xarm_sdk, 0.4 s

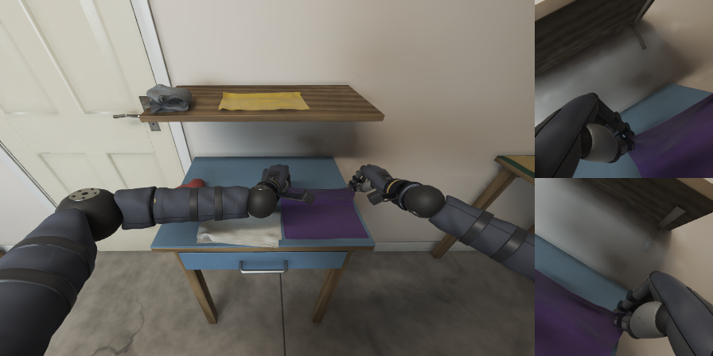R 645 -279 897, 49 23 -84, 85 9 52, 0, tips 14 40 125, 22 52 126, 4 50 125, -12 47 121, -28 49 109. L 645 -63 898, 48 -27 -84, -85 10 -52, 0, tips 14 -38 125, 21 -51 126, 4 -47 125, -13 -47 122, -27 -49 109. Base. Head 0 38. Camera 136 0 1328, 79 0 -62, 0 -100 0
right.set_servo_cartesian([644.8, -278.6, 897.2, 148.6, -8.6, 101.5])
right.set_gripper_position(0)
right.move_thumb(14.3, 40.4, 125.2)
right.move_index(21.5, 51.6, 126.1)
right.move_middle(3.6, 49.9, 124.9)
right.move_ring(-12.5, 47.0, 121.3)
right.move_little(-27.8, 48.6, 109.4)
left.set_servo_cartesian([645.1, -62.8, 898.1, -148.1, -10.5, -102.9])
left.set_gripper_position(0)
left.move_thumb(14.3, -38.1, 125.3)
left.move_index(21.0, -50.6, 125.6)
left.move_middle(3.9, -47.0, 125.1)
left.move_ring(-12.7, -47.4, 121.8)
left.move_little(-27.2, -49.2, 108.9)
base.move(0.0, 0.0, 0.0)
head.move(-0.1, 38.1)

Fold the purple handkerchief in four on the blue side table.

right.set_servo_cartesian([598.8, -281.0, 886.0, 144.9, -7.9, 101.6])
right.set_gripper_position(1)
right.move_thumb(16.5, 54.2, 120.0)
right.move_index(20.1, 41.1, 122.7)
right.move_middle(4.0, 47.5, 123.7)
right.move_little(-27.7, 48.6, 109.4)
left.set_servo_cartesian([598.1, -64.8, 887.0, -144.3, -9.1, -103.3])
left.move_thumb(15.8, -54.0, 119.9)
left.move_index(19.9, -41.3, 122.0)
left.move_middle(4.3, -43.5, 123.5)
left.move_ring(-12.7, -47.3, 121.8)
left.move_little(-27.0, -49.6, 108.9)
base.move(0.1, 0.0, 0.0)
head.move(0.0, 38.0)
